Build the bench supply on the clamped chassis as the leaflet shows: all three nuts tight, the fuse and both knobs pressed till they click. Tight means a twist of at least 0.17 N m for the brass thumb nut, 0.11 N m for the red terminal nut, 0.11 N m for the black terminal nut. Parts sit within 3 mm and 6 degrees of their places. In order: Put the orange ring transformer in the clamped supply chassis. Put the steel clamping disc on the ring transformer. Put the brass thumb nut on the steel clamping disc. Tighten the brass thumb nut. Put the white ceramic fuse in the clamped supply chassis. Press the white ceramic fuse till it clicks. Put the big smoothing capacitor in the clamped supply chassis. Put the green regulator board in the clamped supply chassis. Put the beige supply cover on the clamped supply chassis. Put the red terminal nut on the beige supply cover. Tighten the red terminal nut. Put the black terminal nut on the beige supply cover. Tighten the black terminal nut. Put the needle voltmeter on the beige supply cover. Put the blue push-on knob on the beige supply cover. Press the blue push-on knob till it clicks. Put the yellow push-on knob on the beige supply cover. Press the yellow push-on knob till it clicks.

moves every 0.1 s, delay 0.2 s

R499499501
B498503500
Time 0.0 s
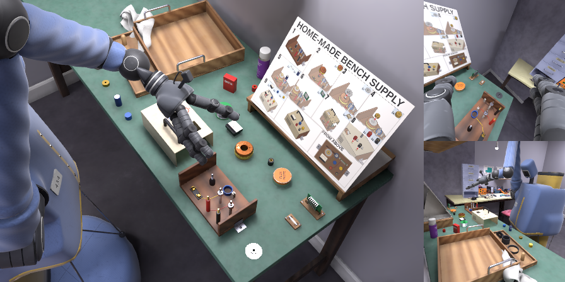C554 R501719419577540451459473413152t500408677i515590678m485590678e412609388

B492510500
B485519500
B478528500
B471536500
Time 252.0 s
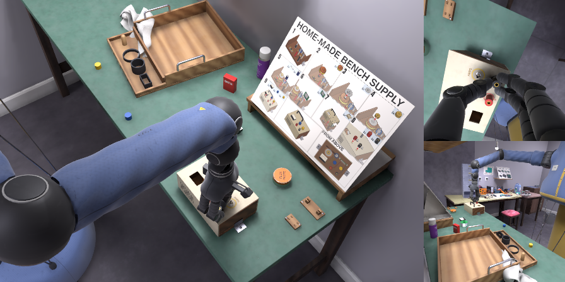C554 R502765392498600499425498433004t500486677i515514678m485511678e435637321

R499498498499550499500
R499498498499550499500
R498498498500550500500e499508498
R498498498500549500500
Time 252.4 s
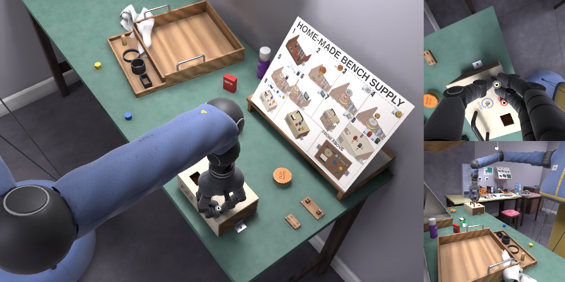C554 R502765391499600499400499499004t500486677i515514678m485511678e434641319

R498498498499549500500
R497498499499549499500
R497498499499549499500e499508498
R497498500500550500500
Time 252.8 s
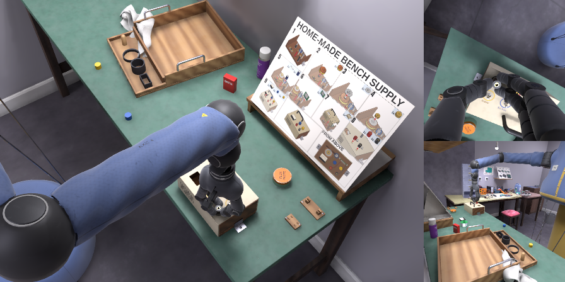C554 R502765391498600499419499558004t500486677i515514678m485511678e433643318

R497498500500549500500
R497498500500549500500e499509499
R497498501499549500500
R497497501499549500500
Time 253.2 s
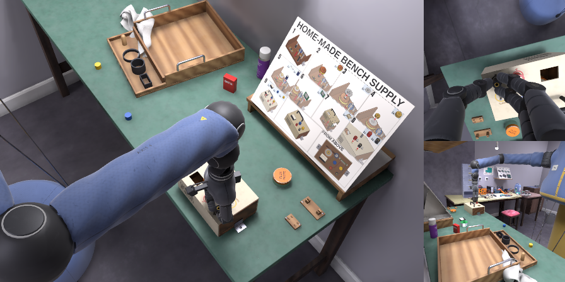C554 R502765390499600499477500597004t500486677i515514678m485511678e432646317

R497498502500549499500e499506499
R497498502500549499500
R498498502500549499500
R498498503499550500500
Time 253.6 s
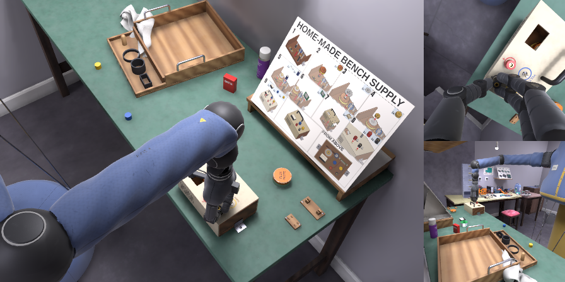C554 R501765390499600499555501584004t500486677i515514678m485511678e432649316

R499498503500549500500
R499498503500549499500e501504500
R499497503500549499500
R500497503500549500500
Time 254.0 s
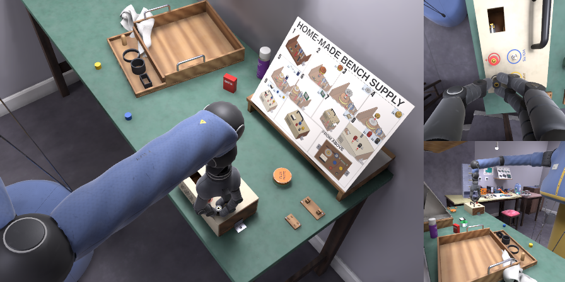C554 R500765391499600499597502526004t500486677i515514678m485511677e431652315

R500498503500546500500
R500498502499529499500e502502502
hold
R500497501500502500500
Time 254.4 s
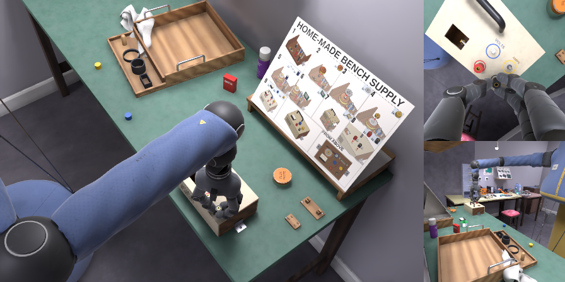C554 R500765391498600499594501466004t500486677i515514678m485511677e431654316

hold
hold
Rt500507497i500495498m500497499
R500497501500498499500t500502499i500498500m500499500
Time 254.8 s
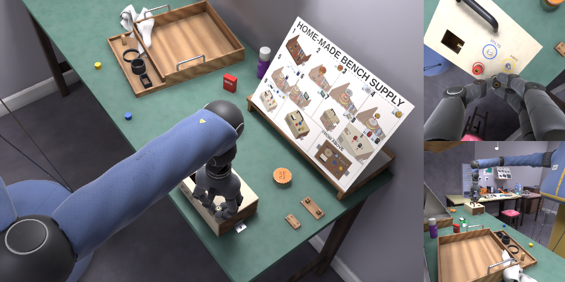C554 R500765391498600499593501464004t500486677i515514678m485511677e431654316

R500494501t500499500i500501500m500501500
R500492501500496500500t500498500i500502500m500502500e502491501
R500490501500491500500t500497500i500504500m500504500
R499490501500483500500t500497500i500505500m500504500
R498493499500469500500t500495499m500507500
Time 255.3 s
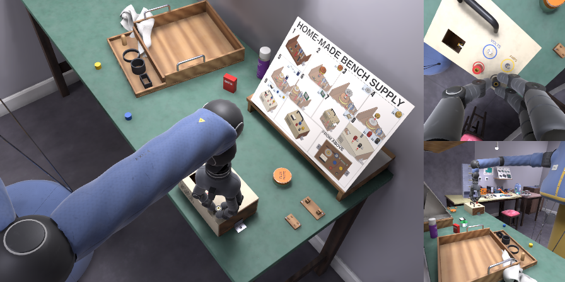C554 R501764391498600499595501469009t500483678i515515678m485513678e432651316

R498497499500457500500t500497499i500502500m500505500
R499498499500451501500e502495503
R500498500500451501500
R500498500500451500500
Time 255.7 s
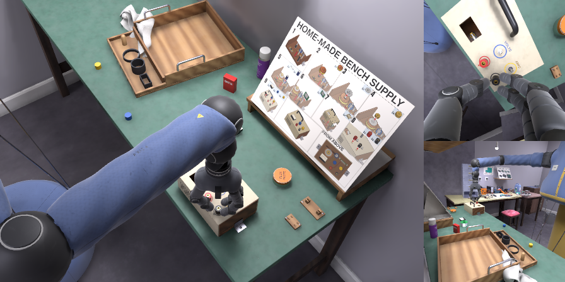C554 R500762391499600499599501517018t500479677i515519678m485519678e431649316

R499498499500451500500e500494500
R499498499500451500500
R500498500500451500500
R500499500500450501500e502494502
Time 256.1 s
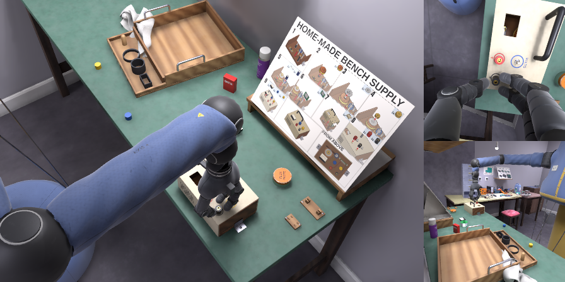C554 R501762390499600499563502578018t500479677i515519678m485519678e431646316

R501498500500450501500
R501498501500451500500
R500499501500451500500e502495503
R500498501501451500500
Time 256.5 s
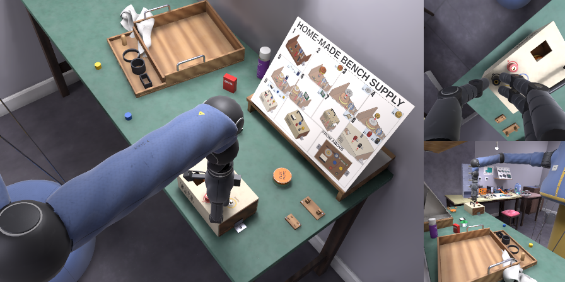C554 R502762390498600499495501600018t500479677i515519678m485519678e432644317

R500497502501451500500
R499499502500451500500e502494503
R500499502500451500500
R500498502500451500500
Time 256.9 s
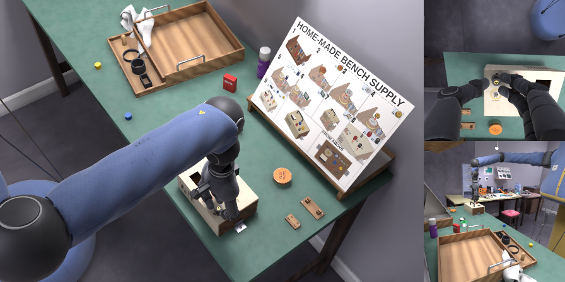C554 R502762390499600500437499578018t500479677i515519678m485519678e432642317

R499498502500451500500e503493505
R498498502500451500500
R499498502500450500500
R498498502500450500500
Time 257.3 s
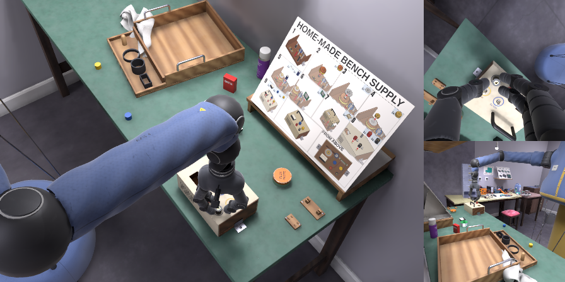C554 R502762391499600499400499508018t500479677i515519678m485519678e433637319

R498498502500451501500e503492505
R498498502500451501500
R498498503501451500500
R497499502501450500500e501492503
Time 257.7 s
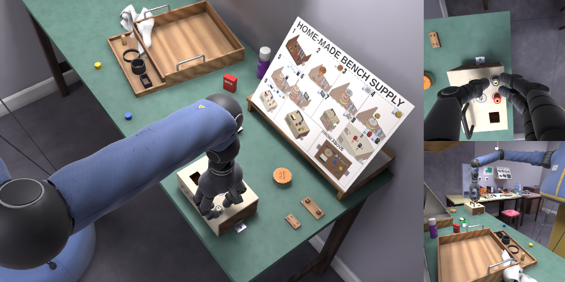C554 R502762392498600499420498440018t500479677i515519678m485519678e434634321

R497498500500451500500
R498497501500451500500
R497498501500451500500
R497499501501451500500e502490506
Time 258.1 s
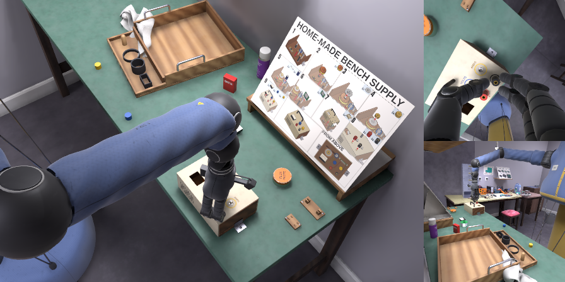C554 R502762392499600499471499404018t500479677i515519678m485519678e435630322

R497503500501451501500
R498505500500452501500
R498505500500467500500
R498504500500486500500e500509497
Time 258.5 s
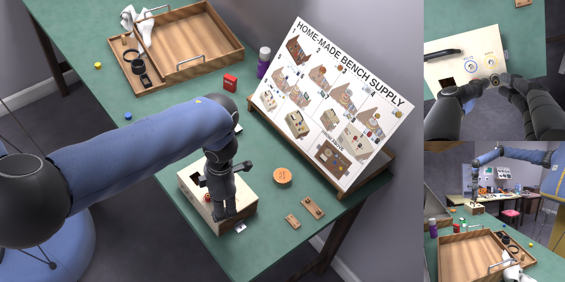C554 R501763392498600499549500413018t500479677i515519678m485519678e435626324

R498502500
R499500500500500500500
hold
hold
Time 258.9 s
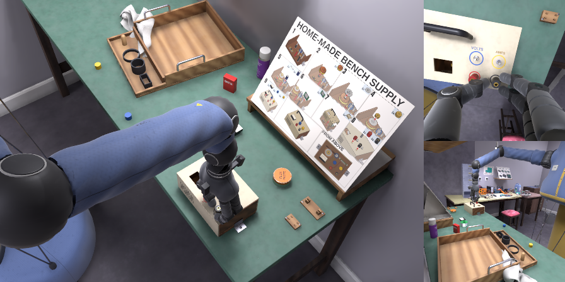C554 R501765392498600499567501425018t500479677i515519678m485519678e435628324

R499498502t500502500i500497500m500498500
Rt500505500i500495500m500496500
R500499501500501500500i500495500m500496500
Rt500505500i500495500m500495500
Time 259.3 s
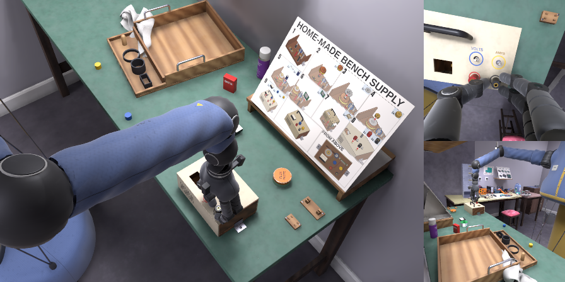C554 R501765392498600499567501425015t500481677i515517678m485518678e435628324

R499498501500502499500t500505500i500495500m500495500
R499498501500503499500t500499500i500495500m500495500
R499498501500509500500t500499500i500495500m500500499
R499499501500516500500t500504499i500499499m500498499
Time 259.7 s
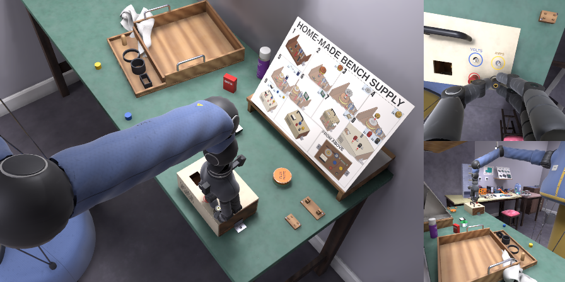C554 R501765392499600499564500423007t500484677i515512679m485514679e435628324

R499499501500530500500t500508497i500497498m500495498
R499499502500542500500t500509497i500496498m500493498
R500498501499548500500t500509497i500495498m500493498e500511497
R501498501499549499500i500494498
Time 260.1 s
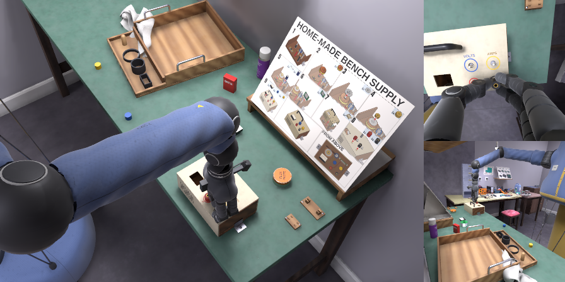C554 R501765392498600500529500404005t500485677i515510678m485514678e435631323

R501498501499549499500t500509496i500494497m500493497
R501498500500549499500e500510498
R500499500500550500500m500492497
R500498500500549500500t500508497
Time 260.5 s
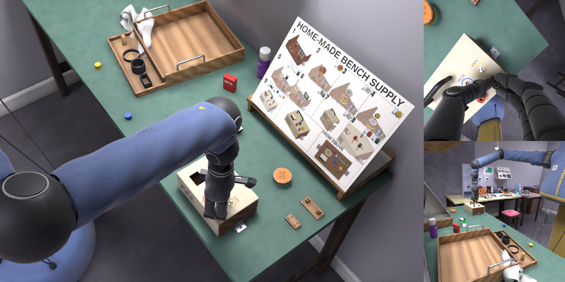C554 R502765392499600499458499409003t500486676i515510678m485514678e435635321

R500498500500549500500
R500498500499549499500e501509500
R500498500499550499500
R499498500499550500500
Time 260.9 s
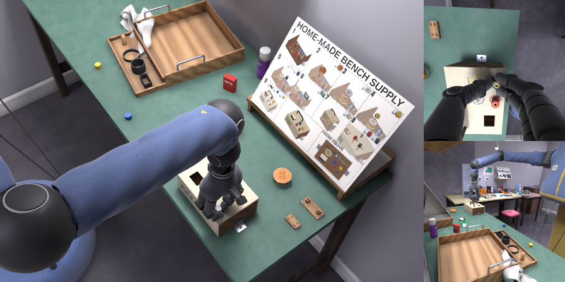C554 R502765392498600500413498451003t500486676i515510677m485514678e434638320

R499498500500549500500e499509498
R499498500500549499500
R499498500500549499500
R499498501500549500500e500509499
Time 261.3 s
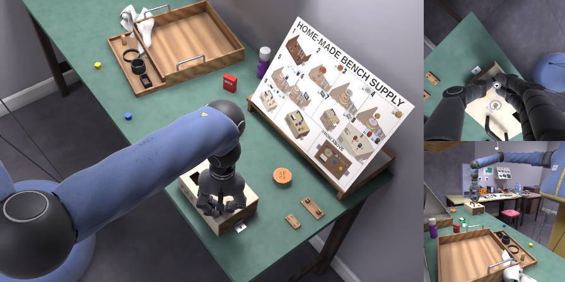C554 R502765391498600500402499522003t500486676i515511677m485514678e434641319

R499498501499550500500
R499498501499549500500
R499498502500549499500i500495499e498508497
R499498502500549499500
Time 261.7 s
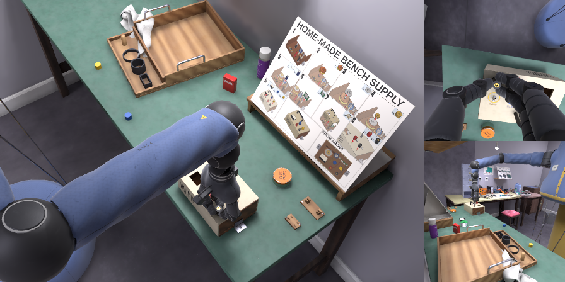C554 R502765390498600499448500586003t500486676i515511677m485513678e433646317

R499498502500549500500
R499498502500549500500i500494497e500507500
R499498502499550499500i500495498
R499498502499550499500
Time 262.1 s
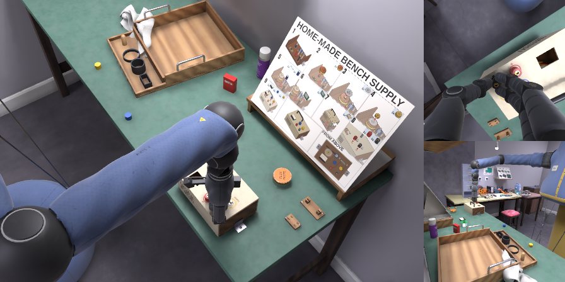C554 R501765390498600500508500600003t500486677i515510678m485512678e432648316

R499498502500550499500
R500498502500549500500
R500499502500549500500e501504501
R500498502500550499500
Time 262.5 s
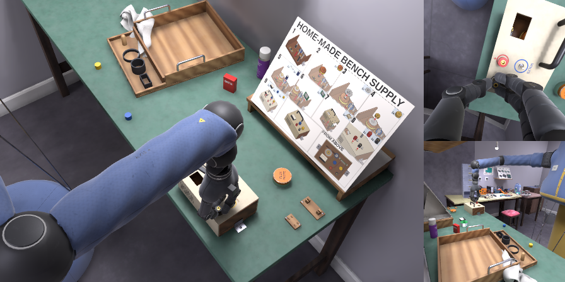C554 R501765391498600499578502562003t500485677i515509678m485512678e432652316

R500498502500550499500
R500499502500549500500
R500498502499548500500e501503502
R500498502499533499500
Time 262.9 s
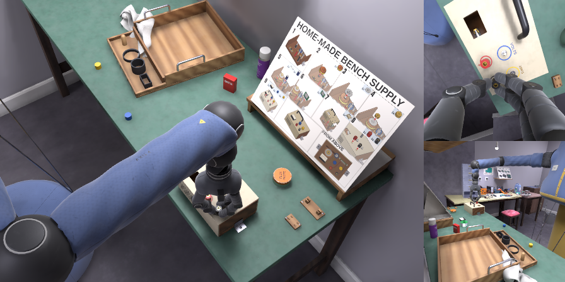C554 R501765391498600500600502494003t500485677i515509677m485512678e431654316

hold
R499498501500503500500
R500498501500500500500
Rt500509496i500497499m500496498
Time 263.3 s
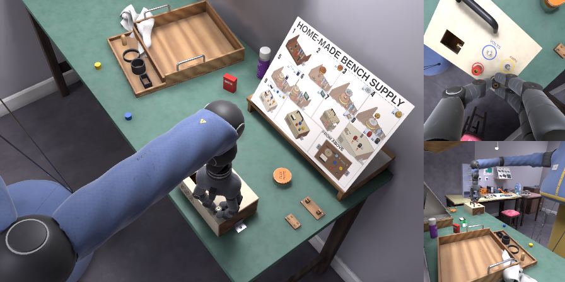C554 R501765392498600499594501465003t500485677i515509677m485512678e432654316

Rt500504498i500499499m500498499
Rt500499500i500501500m500501500e501496501
R499496501500498500500t500498500i500502500m500502500
R499493501500497500500t500497500i500503500m500503500
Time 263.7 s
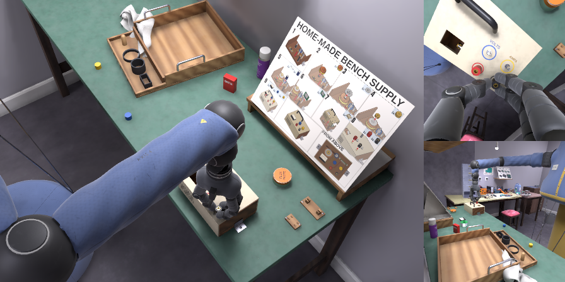C554 R501765392498600499594501465004t500484677i515509677m485512678e432654316

R500490500500492499500t500496500i500504500m500504500
R499489500500485500500t500495500i500508500m500506500
R498492500500472500500t500497499e500495499
R498496500500459500500t500500499m500503500e501493500
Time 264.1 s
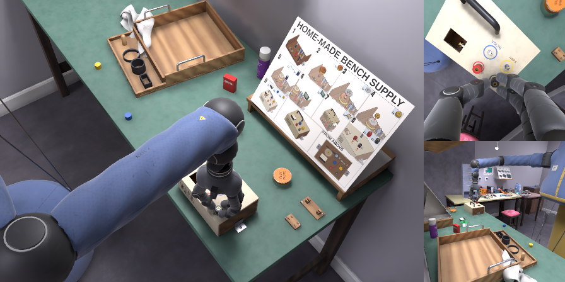C554 R501763392499600499597501476014t500479677i515514677m485517678e431651316

R499499499500452500500t500501500e500494501
R500499500500451500500
R499499499500451501500
R500496499500451500500e501493501
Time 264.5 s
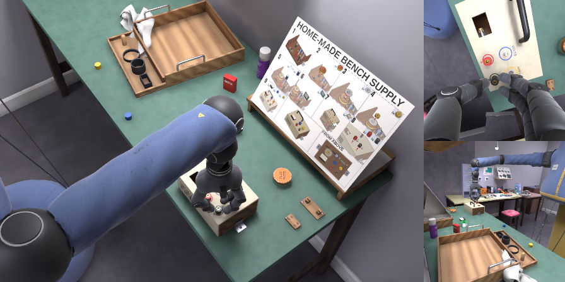C554 R501763391499600499592501540018t500479677i515519678m485520678e431649316

R499498499500451500500
R500498500500451500500
R500499501500451500500e502497503
R501498501500451500500
